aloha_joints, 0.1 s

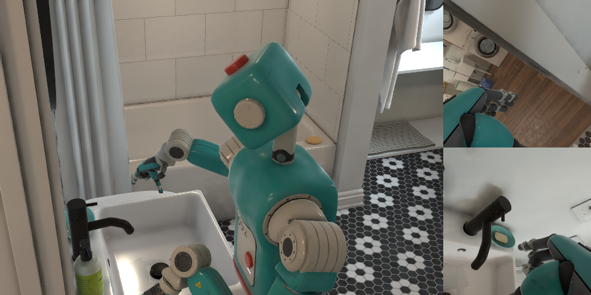R joints -36 31 56 116 40 -69 14, 171 -436 355, 4 -4 -100, 76 -64 6, 47, tips 10 -8 81, 10 69 82, 4 29 49, -6 27 44, -14 26 39. L joints 17 7 -59 120 -15 -102 55, 252 -25 327, 0 0 -100, -100 0 0, 63, tips 10 8 81, 14 -69 82, 3 -70 83, -8 -70 80, -19 -69 68. Torso joints 615. Camera 392 751 1178, -29 -81 -51, -95 31 3
[0.289, 0.123, -1.031, 2.090, -0.259, -1.786, 0.959, 1.00, 0.010, 0.008, 0.081, 0.014, -0.069, 0.082, 0.003, -0.070, 0.083, -0.008, -0.070, 0.080, -0.019, -0.069, 0.068, -0.632, 0.540, 0.985, 2.022, 0.701, -1.198, 0.250, 0.74, 0.010, -0.008, 0.081, 0.010, 0.069, 0.082, 0.004, 0.029, 0.049, -0.006, 0.027, 0.044, -0.014, 0.026, 0.039, 0.615]

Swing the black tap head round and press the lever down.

[0.290, 0.122, -1.030, 2.088, -0.259, -1.785, 0.959, 1.00, 0.010, 0.008, 0.081, 0.014, -0.069, 0.082, 0.003, -0.070, 0.083, -0.008, -0.070, 0.080, -0.019, -0.069, 0.068, -0.662, 0.515, 1.018, 2.052, 0.722, -1.204, 0.236, 0.74, 0.010, -0.008, 0.081, 0.010, 0.069, 0.082, 0.004, 0.029, 0.049, -0.007, 0.027, 0.044, -0.014, 0.025, 0.039, 0.615]
